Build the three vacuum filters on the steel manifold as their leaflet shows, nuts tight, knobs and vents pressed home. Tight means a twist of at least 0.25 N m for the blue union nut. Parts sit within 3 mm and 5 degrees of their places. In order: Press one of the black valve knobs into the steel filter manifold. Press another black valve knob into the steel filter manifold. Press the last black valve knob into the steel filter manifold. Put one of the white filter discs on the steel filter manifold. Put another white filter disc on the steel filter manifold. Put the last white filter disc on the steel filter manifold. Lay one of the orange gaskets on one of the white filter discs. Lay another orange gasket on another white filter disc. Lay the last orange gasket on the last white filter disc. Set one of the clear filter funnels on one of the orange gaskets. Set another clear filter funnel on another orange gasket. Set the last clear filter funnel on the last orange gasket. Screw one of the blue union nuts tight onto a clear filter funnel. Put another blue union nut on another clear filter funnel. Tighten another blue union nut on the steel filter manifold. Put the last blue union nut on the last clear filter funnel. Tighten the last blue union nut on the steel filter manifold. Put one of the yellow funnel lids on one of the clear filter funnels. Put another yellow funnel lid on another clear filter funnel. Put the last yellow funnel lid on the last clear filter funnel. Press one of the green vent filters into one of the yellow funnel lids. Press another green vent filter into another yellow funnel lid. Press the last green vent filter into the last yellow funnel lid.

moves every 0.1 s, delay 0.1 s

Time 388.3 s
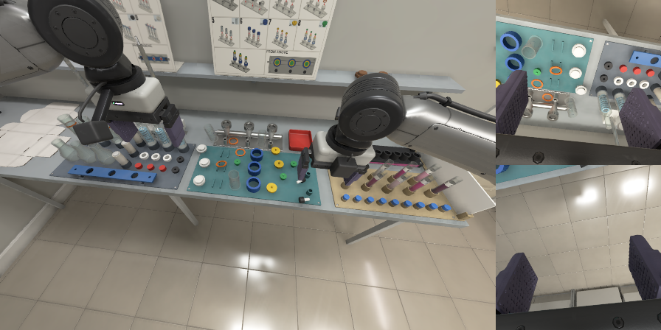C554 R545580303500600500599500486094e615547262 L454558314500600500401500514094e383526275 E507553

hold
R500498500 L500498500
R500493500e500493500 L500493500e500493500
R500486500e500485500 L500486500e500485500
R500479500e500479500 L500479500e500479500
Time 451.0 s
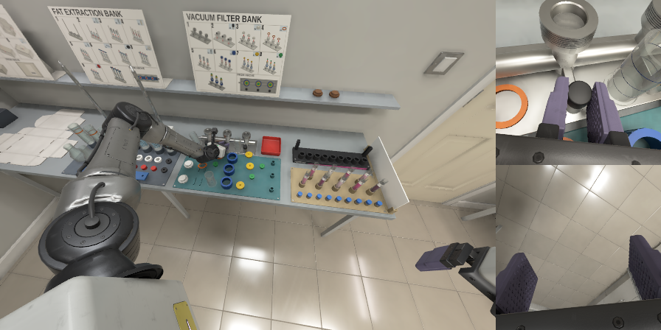C555 R583579246500600500556500417094e599546167 L472671410543548577588500452022e411582352 E555554

hold
hold
L500507500
L500504500
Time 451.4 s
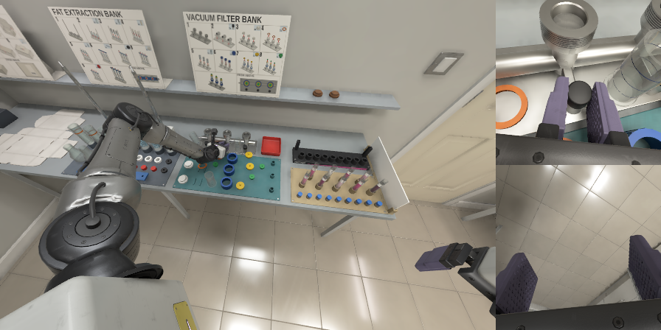C555 R583579246500600500555500417094e599546167 L472671410543547577588500452022e411582352 E555554

hold
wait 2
L500501500499500501500
L500499500500500500500
hold
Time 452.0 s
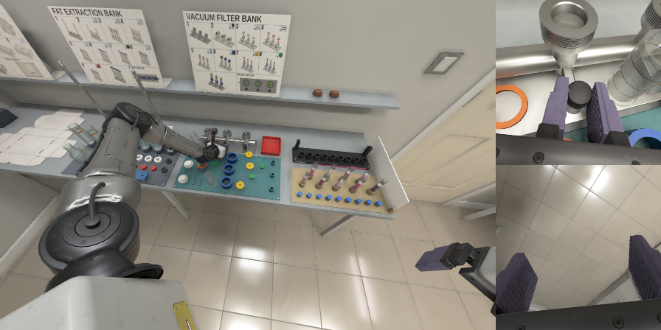C555 R583579246500600500555500417094e599546167 L472671410542548577588500452022e411582352 E555554

L500498500
hold
hold
L500498500500500500511
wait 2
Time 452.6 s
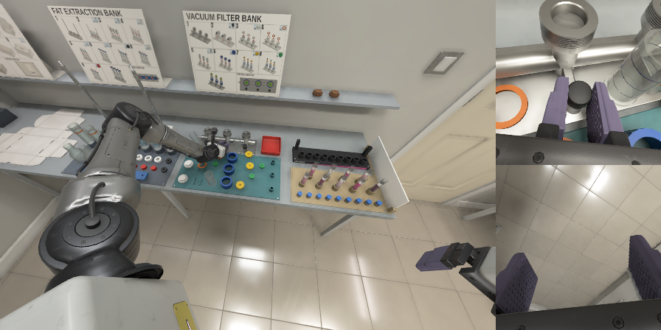C555 R583579246500600500555500417094e599546168 L472671411543548577588500452022e411582352 E555554

hold
L500501499500500500500
L500501499
hold
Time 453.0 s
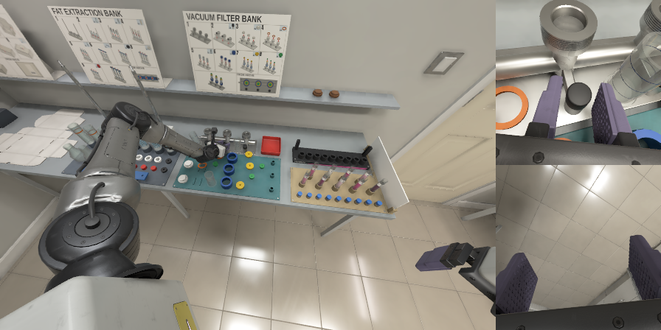C555 R583579246500600500556500417094e599546168 L472670410543547577588500452033e410582352 E555554

hold
L500495500500500500527
L498487500
L490478500496497502500
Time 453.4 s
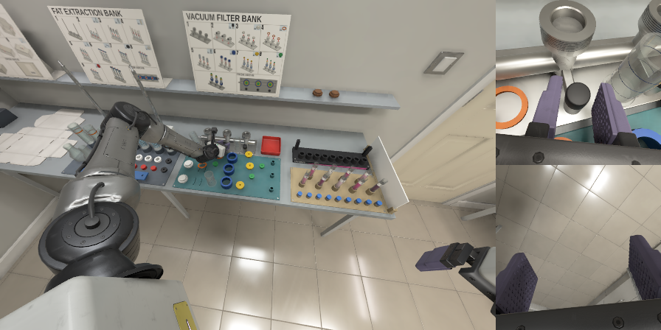C555 R583579246500600500555500417094e599546167 L472668410543547577588500452033e408581352 E555554

L480473500490494505500
L469479498485492507500
L462488497482491508500
L460495495480490508500
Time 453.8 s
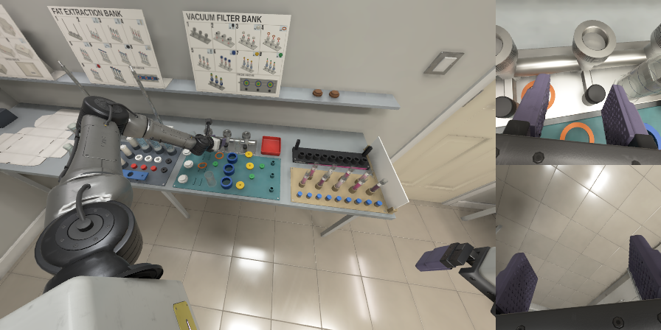C555 R583579246500600500556500417094e599546167 L460659410529565570592500462060e396573346 E555554

L461498495479490507500
L461501495478490506500
L460503495477489506500
L458504494475488506500
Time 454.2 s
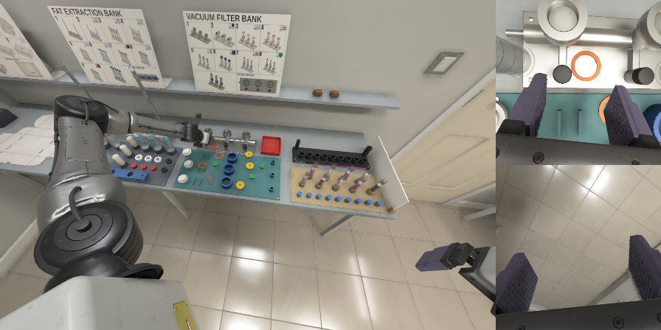C555 R583579246500600500555500417094e599546167 L444659408513586550597500476060e389570342 E555554

L456505492474487505500
L455507492473487503500
L455513492474488502500
L459519493477490501500
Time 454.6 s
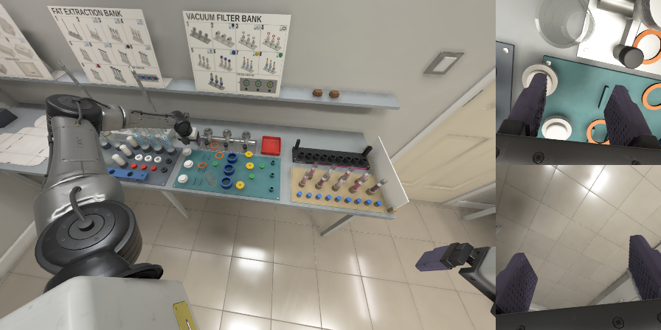C555 R583579246500600500555500417094e599546167 L425662406501599516600500494060e389569342 E555554

L473520494484493500500
L487517497491496500500
L497510499496498500500
hold
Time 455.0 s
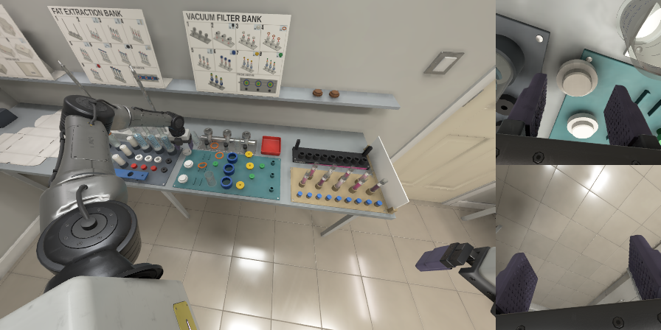C555 R583579246500600500555500417094e599546167 L417669404500600500600500501060e393572345 E555554

hold
hold
L500507500
L500514500
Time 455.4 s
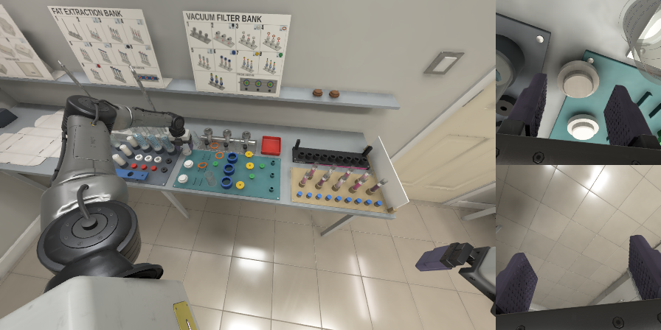C555 R583579246500600500555500417094e599546167 L417670404500600500600500502060e394572345 E555554

L500517500
L500515500
L500512500
L500507500
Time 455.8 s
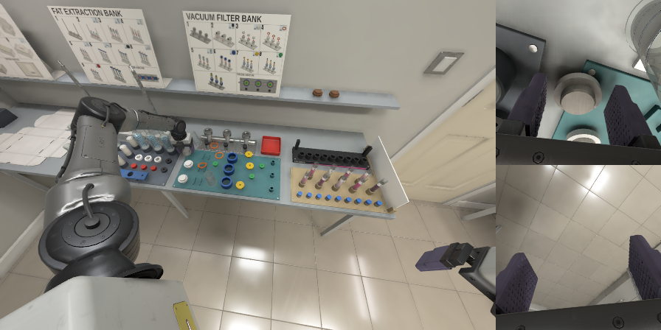C555 R583579246500600500555500417094e599546167 L417676404500600500600500501060e398575347 E555554

L500503500
hold
hold
hold
L500500500500500500485
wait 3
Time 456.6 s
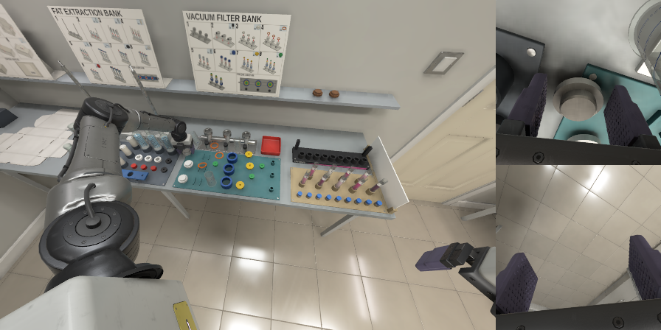C555 R583579246500600500555500417094e599546167 L417677404500600500600500501060e398575347 E555554

hold
hold
hold
hold
L500496500
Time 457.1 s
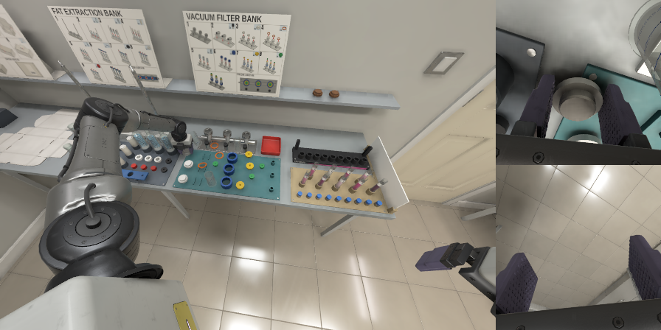C555 R583579246500600500555500417094e599546167 L417677404500600500600500501047e398575347 E555554

L500487500500499500500
L502474501500495500500
L504461503500488500500
L510455508500481500500
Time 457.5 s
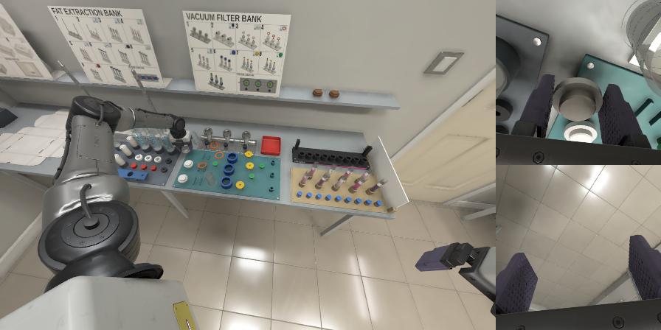C555 R583579246500600500555500417094e599546167 L418667405500600500600500510047e393571345 E555554

L518455513500476500500
L528463518499474500500
L535472522499472500500
L539482525500472500500
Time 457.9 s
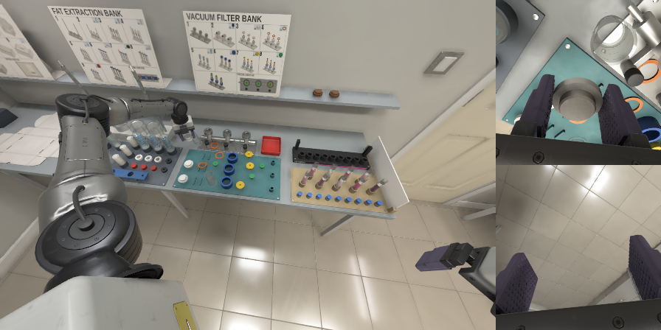C555 R583579246500600500555500417094e599546167 L428651412500600500589500545047e395570346 E555554

L541490527500473500500e537507521
L542498528500476500500e546507522
L541504528501480500500
L531509520500486500500
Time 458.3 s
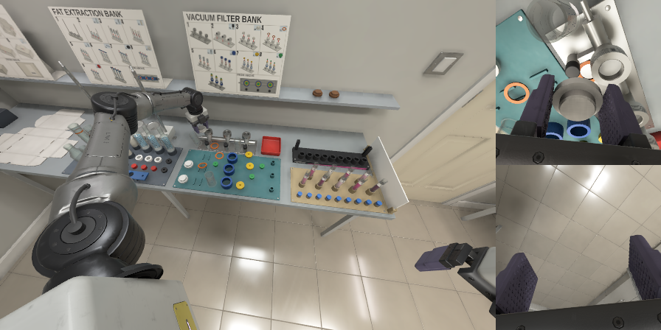C555 R583579246500600500555500417094e599546167 L446650423500600500568500573047e413574354 E555554

L516510509500492500500
L503507503
hold
L499501500
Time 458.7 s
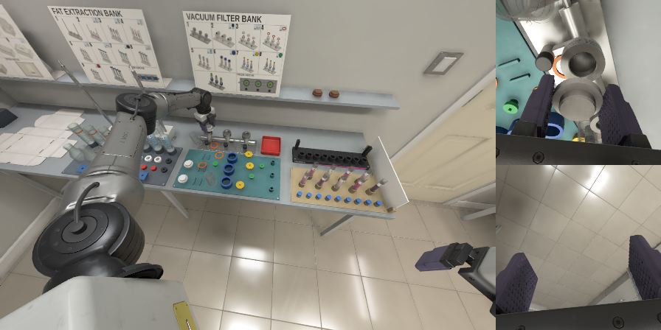C555 R583579246500600500556500417094e599546168 L450652425500600500563500578047e419576356 E555554

hold
hold
hold
hold
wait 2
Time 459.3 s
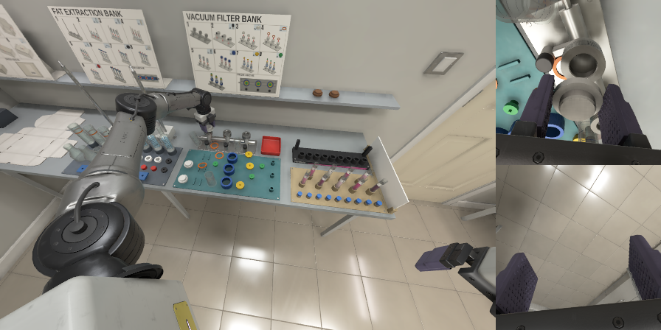C555 R583579246500600500555500417094e599546167 L450653425500600500563500578047e419576355 E555554

L496501504
L493503507
L491506509
L492509508
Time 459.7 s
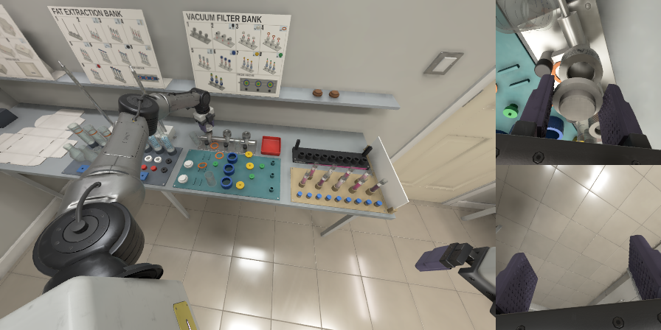C555 R583579246500600500555500417094e599546167 L447654428500600500563500578047e421578356 E555554

L495509505500500501500
L498508502
L500506500
L500506500
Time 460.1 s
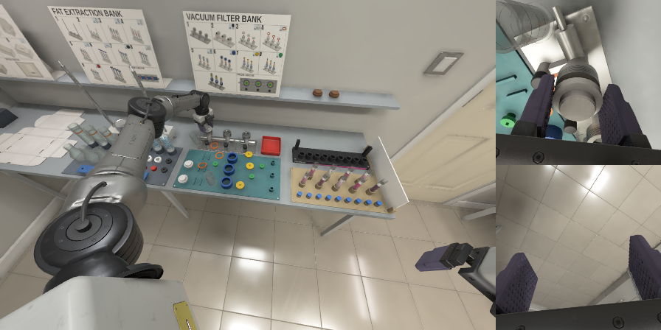C555 R583579246500600500555500417094e599546167 L446657429499600500563501577047e424580356 E555554

L500506500
L500505500
L501503500
hold
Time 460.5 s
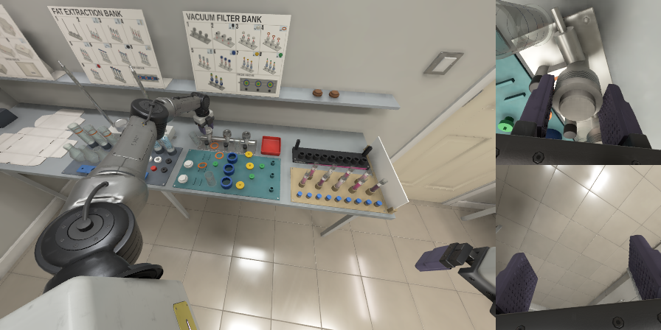C555 R583579246500600500555500417094e599546167 L446659429499600500563500578047e425582356 E555554

L500501500
hold
L500501500500500500513
hold
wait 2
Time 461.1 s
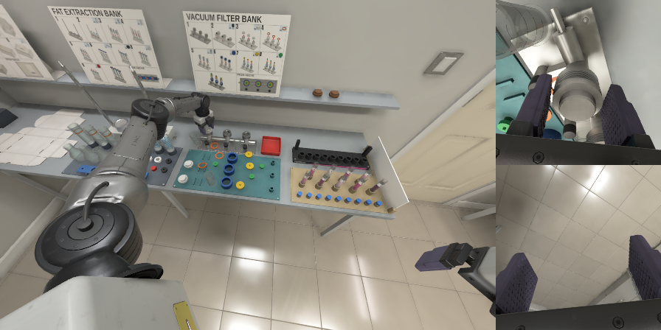C555 R583579246500600500555500417094e599546167 L446659429499600500563500578060e426582356 E555554

L500499500
L500494500
L499486499
L496474493500499500500
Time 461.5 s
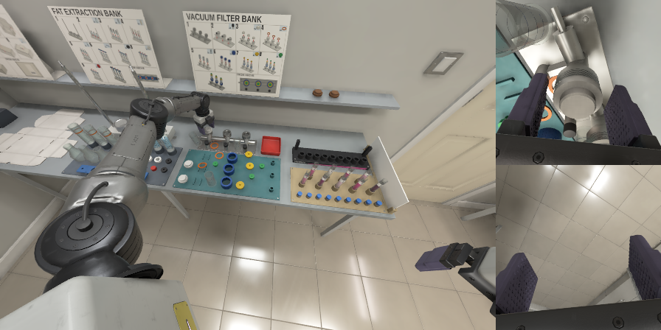C555 R583579246500600500555500417094e599546167 L446657429499600500563500577060e424580356 E555554

L491466485500498500500
L484472470500497500500
L479484458499497499500
L476495450499496499500
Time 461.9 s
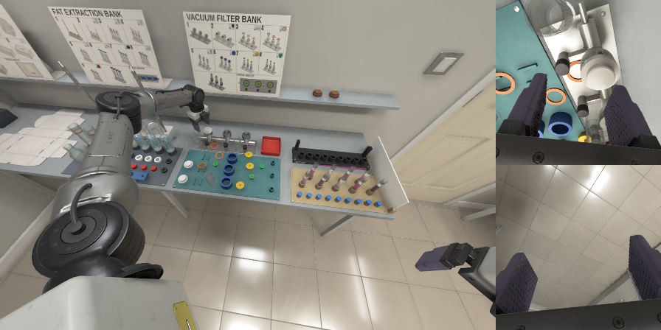C555 R583579246500600500556500417094e599546167 L440646418499600500560500580060e403572350 E555554

L476502450499495500500
L476508451500495500500
Re500500501 L476513452500495499500e462495471
L477521454499495499500
